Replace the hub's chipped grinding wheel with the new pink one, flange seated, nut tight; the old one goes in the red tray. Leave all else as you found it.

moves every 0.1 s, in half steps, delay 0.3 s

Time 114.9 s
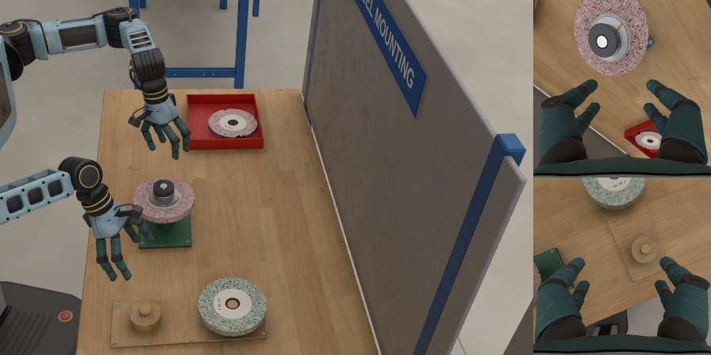C541 R449770484542590488474500404098t519443631i519557631m481557631r481443631e367712441 L460755569525596490422526556063t519540631i519460631m481459631r481540631e419717644

L500490556494484486500
L500496528
L500498512
hold
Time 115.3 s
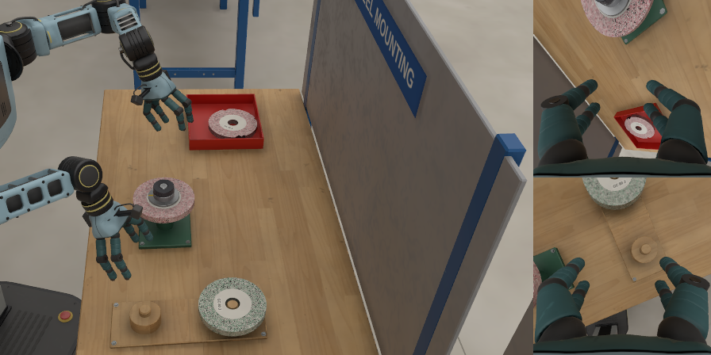C541 R448770485542590488474500404098t519443631i519557631m481557631r481443631e368712441 L461752585540591488419541542063t518540631i519460631m481459631r481540631e409719660

hold
hold
hold
hold
L498498498
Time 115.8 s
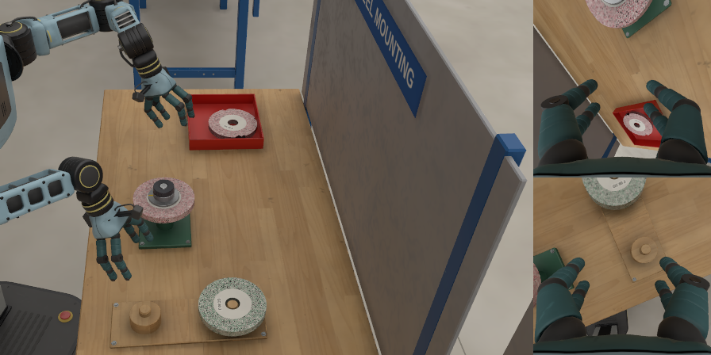C541 R449770484542590488474500404098t519443631i519557631m481557631r481443631e368712441 L461752587541590488419542540063t518540631i519460631m481459631r481540631e408719661

hold
hold
hold
hold
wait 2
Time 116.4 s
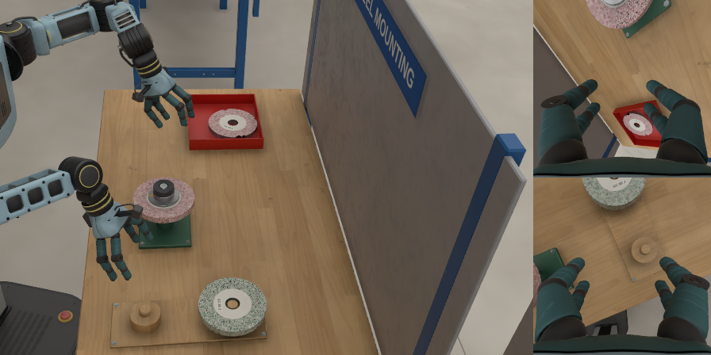C541 R449770484541590488473500404098t519443631i519557631m481557631r481443631e368712441 L461752586541590488419542540063t518540631i519460631m481459631r481540631e408719661

hold
hold
hold
hold
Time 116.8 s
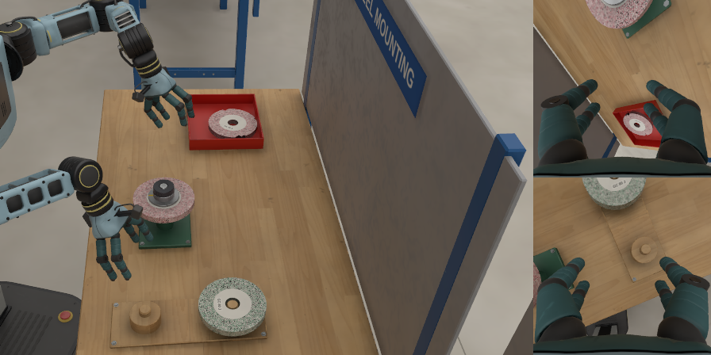C541 R449770484541590488473500404098t519443631i519557631m481557631r481443631e368712441 L461752586541590488419542540063t518540631i519460631m481459631r481540631e408719661

hold
hold
hold
hold
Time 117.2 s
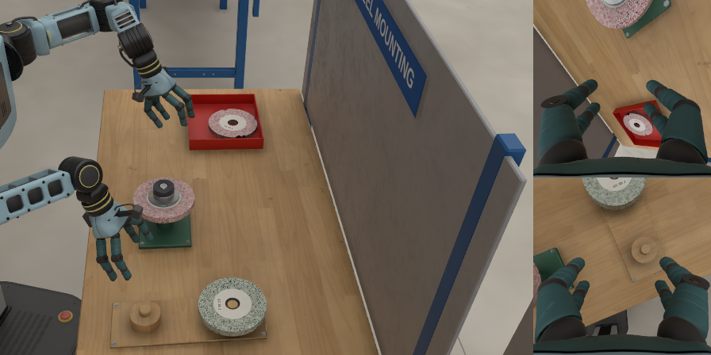C541 R449770484541590488473500404098t519443631i519557631m481557631r481443631e368712441 L461752586541590488419542540063t518540631i519460631m481459631r481540631e408719661

done
